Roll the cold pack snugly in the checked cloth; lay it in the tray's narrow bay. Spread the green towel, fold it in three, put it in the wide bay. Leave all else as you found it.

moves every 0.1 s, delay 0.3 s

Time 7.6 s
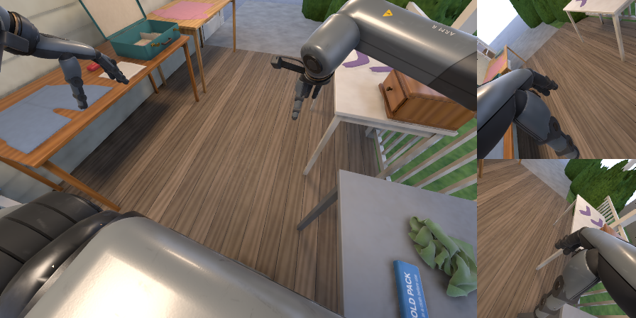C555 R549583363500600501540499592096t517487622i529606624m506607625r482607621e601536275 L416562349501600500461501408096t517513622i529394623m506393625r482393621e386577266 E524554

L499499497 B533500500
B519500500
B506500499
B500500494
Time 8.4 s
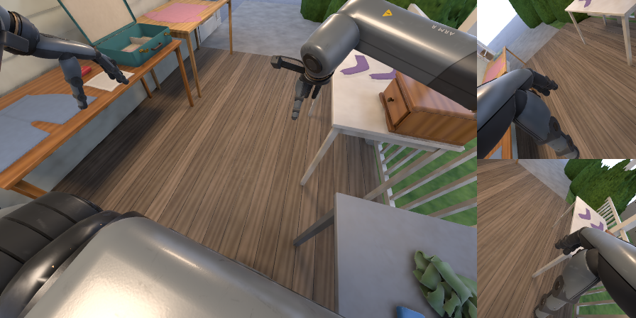C555 R548583363500600500540500592096t517487622i529606623m506607625r482607621e601537275 L416562349501600500461500408096t517513622i529394623m506393625r482393621e386577266 E524554

R502500500 L502499501 B500500458
B500500452
L500499498 B500500446
R501500499 B500500441
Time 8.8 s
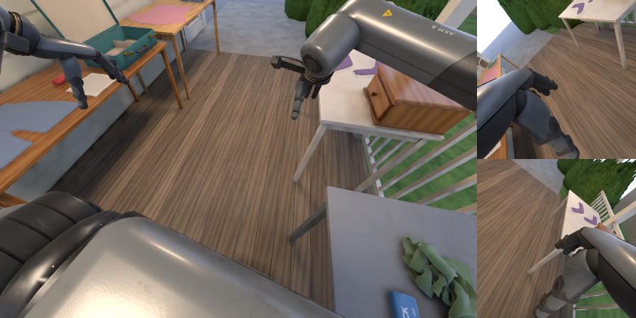C555 R549583363500600500540499592096t517487622i529606623m506607625r482607621e601536275 L416562349501600500461501408096t517513622i529394623m506393625r482393621e386577266 E524554

B500500436
L502500501 B500500431
B500500426
R501499499 B500500422
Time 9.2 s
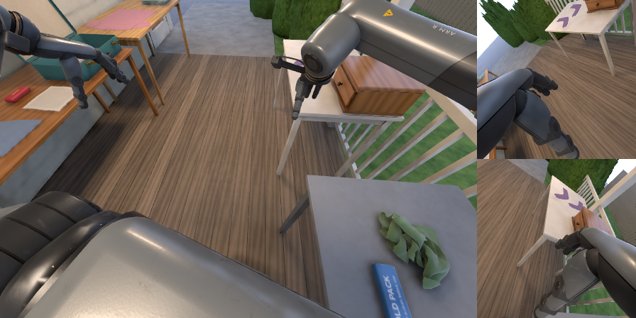C554 R549583363500600501540499592096t517487622i529606623m506607625r482607621e603537273 L416562349501600500461501408096t517513622i529394623m506393625r482393621e387577269 E524554

B500500419
B500500417
B500500416
B500500415
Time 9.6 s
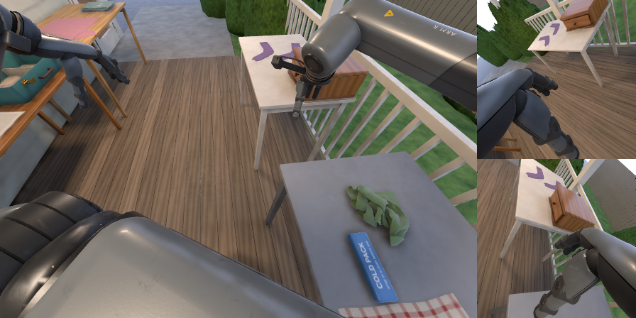C554 R549583363500600501540499592096t517487622i529606623m506607625r482607621e601537275 L416562349501600500461501408096t517513622i529394623m506393625r482393621e386577266 E524554

B500500413
B500500413
B500500414
B500500416
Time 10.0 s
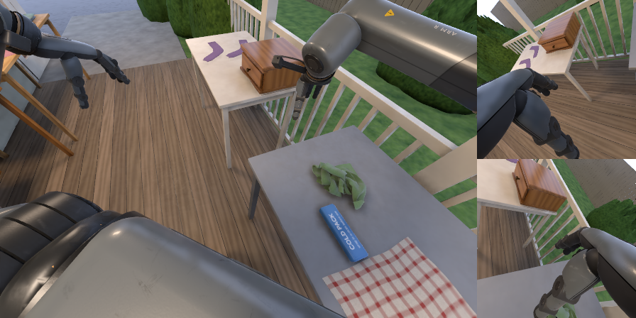C554 R549583363500600501540499592096t517487622i529606623m506607625r482607621e603536272 L416562349501600500461500408096t517513622i529394623m506393625r482393621e387577270 E524554

B500500418
B500500421
B500500425
B500500428
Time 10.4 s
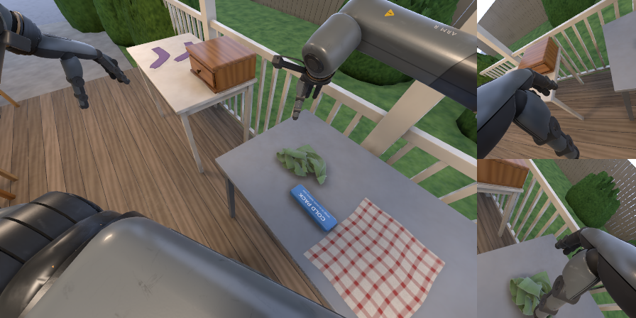C554 R549583363500600501540499592096t517487622i529606623m506607625r482607621e601536275 L416562349501600500461500408096t517513622i529394623m506393625r482393621e386577266 E524554

B500500433
B500500437
B500500444
L499500499 B500500449
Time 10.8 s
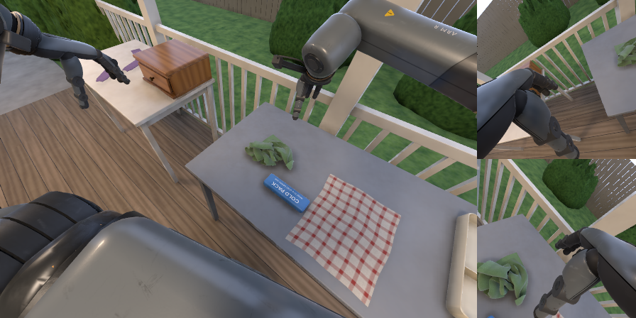C554 R549583363500600501540499592096t517487622i529606623m506607625r482607621e603537273 L416562349501600500461500408096t517513622i529394623m506393625r482393621e387577269 E524554

R499500500 B500500456
B500500462
B500500469
R499499500 B500500476
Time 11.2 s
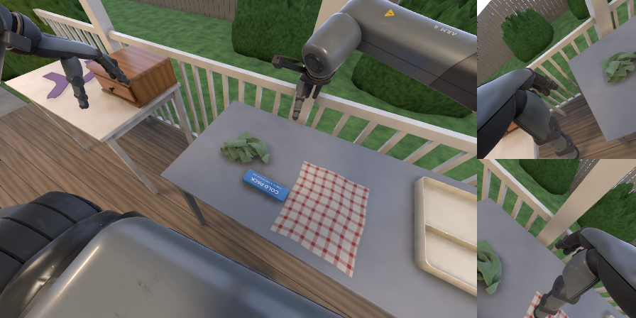C554 R549583363500600501540499592096t517487622i529606623m506607625r482607621e601537275 L416562349501600500461500408096t517513622i529394623m506393625r482393621e385577266 E524554

L499500499 B500500483
R498500500 L498500499 B500500491
hold
hold
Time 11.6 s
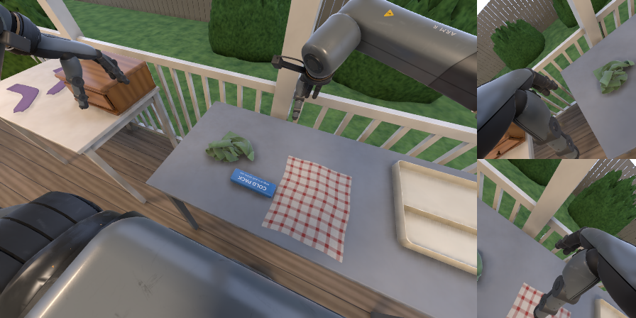C554 R549583363500600501540499592096t517487622i529606623m506607625r482607621e601536275 L416562349501600500461500408096t517513622i529394623m506393625r482393621e385577266 E524554

hold
hold
hold
E494499
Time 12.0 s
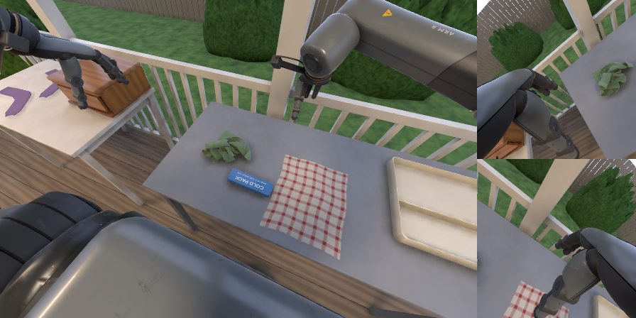C554 R548583363500600501540499592096t517487622i529606623m506607625r482607621e601537276 L416562349501600500461501408096t517513622i529394623m506393625r482393621e386577266 E524554

E473497
E442493
E412489
E397487
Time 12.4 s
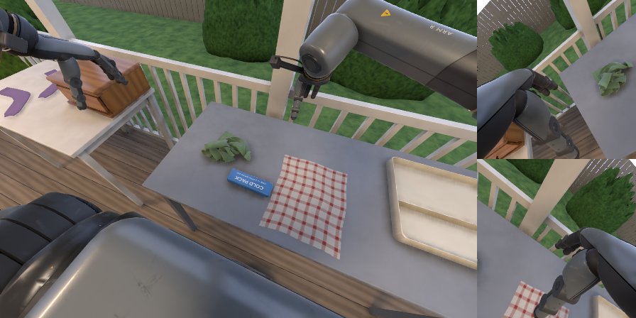C554 R547583364500600501539499592096t517487622i529606623m506607625r482607621e600537277 L414562348501600500462501408096t517513622i529394623m506393625r482393621e385577265 E523554

E403488
E429491
hold
hold
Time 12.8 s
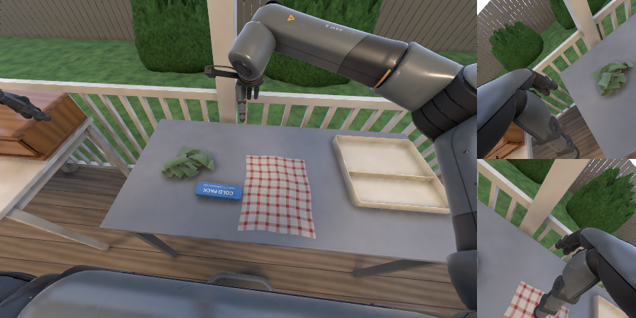C552 R498583370500600501505499600096t517487622i529606623m506607625r482607621e579537307 L380563310500600501496501400096t517513622i529394623m506393625r482393621e381578221 E503551

hold
hold
hold
hold
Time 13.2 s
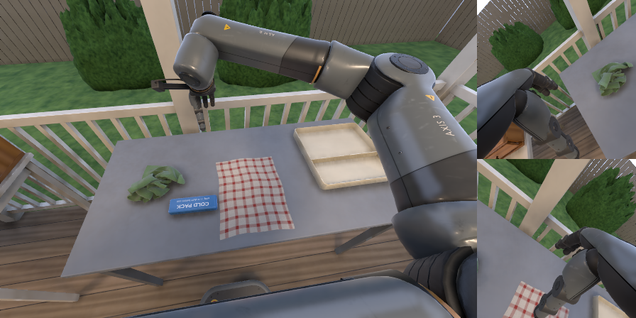C550 R472584367500600501486499599096t517487622i529606623m506607625r482607621e563538320 L367564285500600501515501401096t517513622i529394623m506393625r482393621e385579199 E492550

hold
R500500499
R498502497498500502500
R494506492496500506500
R490509486493499510500
R486510481490500514500e508513500
R483511475487500518500e512516499
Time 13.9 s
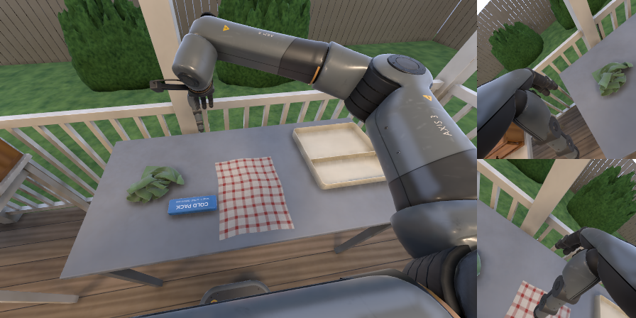C550 R471585366498600499486501599096t517487622i529606623m506607625r482607621e563538320 L367564285500600501515501401096t517513622i529394623m506393625r482393621e385579198 E492550

R480510469484501522500e513519499
R478506464480503525500e517523497
R478499462476505528500e519528495
R479491461472507532500e520530493
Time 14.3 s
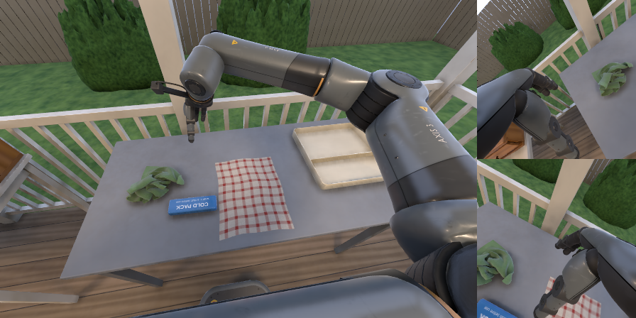C550 R463590354471594480483516597096t517487622i529606623m506607625r482607621e568546320 L367564285500600501515501401096t517513622i529394623m506393625r482393621e385579198 E492550

R483482462468510534500e523532490
R488472466464513536500e524533487
R495463474460515537500e526535483
R504457484456517537500e527536479
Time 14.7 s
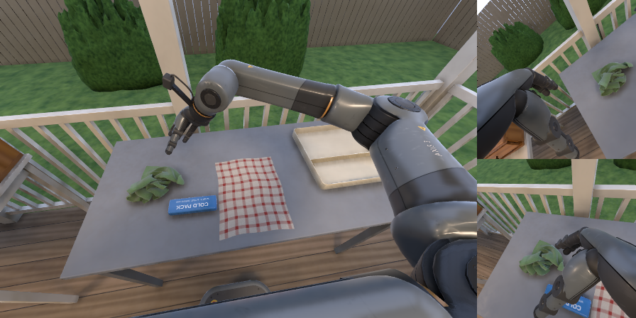C550 R452585336433558454479545587096t517487622i529606623m506607625r482607621e576558317 L367564285500600501515501401096t517513622i529394623m506393625r482393621e385579198 E492550

R515453497452520538500e527535475
R526454511449522538500e529535470
R539461525446523537500e529534466
R551473536443525536500e527531463
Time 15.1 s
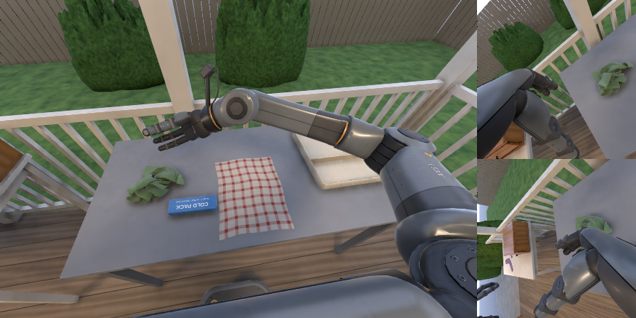C550 R451568329410494457466573559096t517487622i529606623m506607625r482607621e585569312 L367564285500600501515501401096t517513622i529394623m506393625r482393621e385579198 E492550

R561489544441526536500e528529459
R570506548440527536500e526525456
R579526550439529534500e524522454
R583539546441529533500e520519454
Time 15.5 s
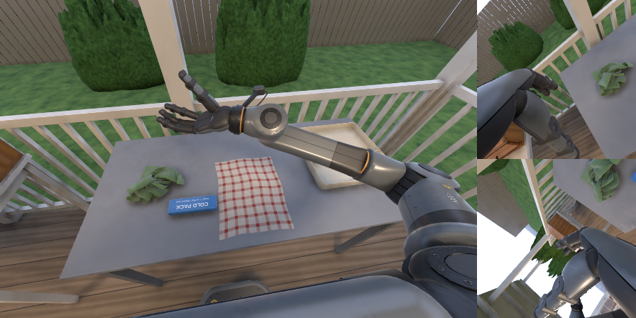C550 R473551345431434530433574507096t517487622i529606623m506607625r482607621e600583294 L367564285500600501515501401096t517513622i529394623m506393625r482393621e385579198 E492550

R583553540444528531500e517515457
R579558530449528528500e513511461
R574561519453527526500e510509465
R568561508456525524500e508507467
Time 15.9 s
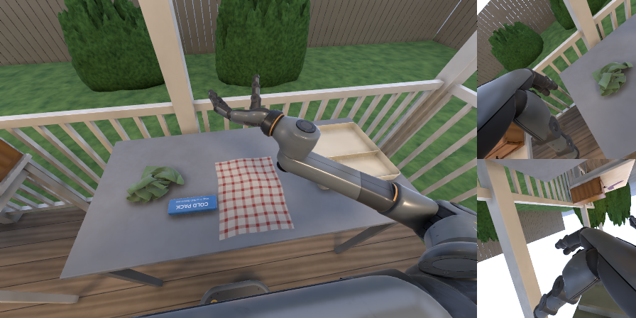C550 R504564366477464590408537492096t517487622i529606623m506607625r482607621e608589280 L367564285500600501515501401096t517513622i529394623m506393625r482393621e385579198 E492550

R563560499459523523500e507506469
R556556490462522521500e506504471
R549552482465520520500e505502473
R542547476467519519500e504500474
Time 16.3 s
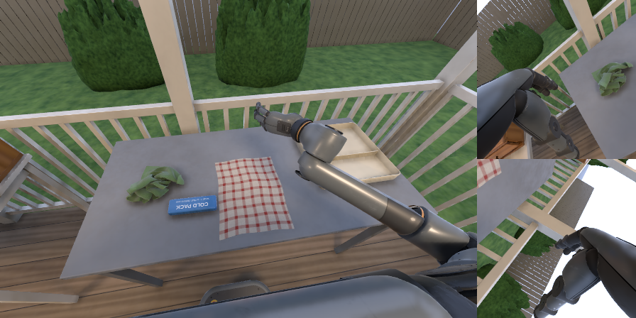C550 R536592373515529594401502515096t517487622i529606623m506607625r482607621e613592265 L367564285500600501515501401096t517513622i529394623m506393625r482393621e385579198 E492550

R536542471469517517500e503500476
R529534469472515515500e503499478
R523529468474513514500e504497480
R518523469477511513500e503496482
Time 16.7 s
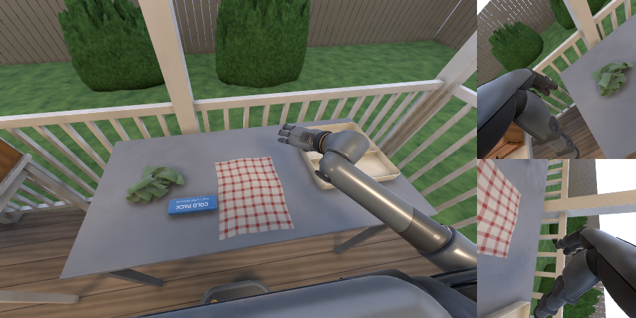C550 R557615363522576561411490545096t517487622i529606623m506607625r482607621e616593253 L367564285500600501515501401096t517513622i529394623m506393625r482393621e385579198 E492550

R514518471480510511500
R510513473482508509500
R508510476485507508500
R506507481488505507500
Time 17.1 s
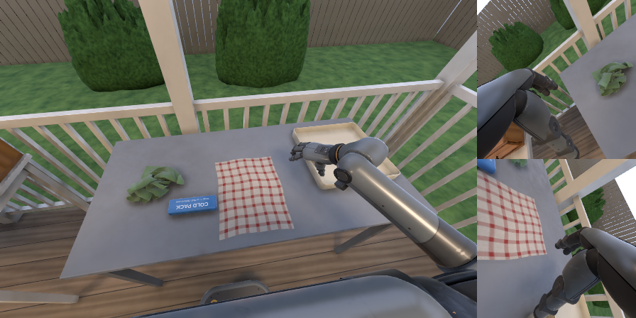C550 R566628349512596526423493563096t517487622i529606623m506607625r482607621e617592243 L367564285500600501515501401096t517513622i529394623m506393625r482393621e385579198 E492550

R504505485491504505500
R503503489493503503500
R501502494496502502500
R500500498
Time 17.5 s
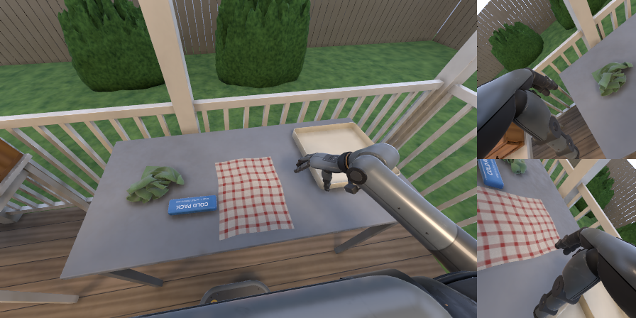C550 R569632339502600505429498571096t517487622i529606623m506607625r482607621e618590238 L367564285500600501515501401096t517513622i529394623m506393625r482393621e385579198 E492550

hold
R500500500
hold
Rt500501500i500499500m500499500r500499500 Lr500501500
Rt500504501i500498501 L503505503
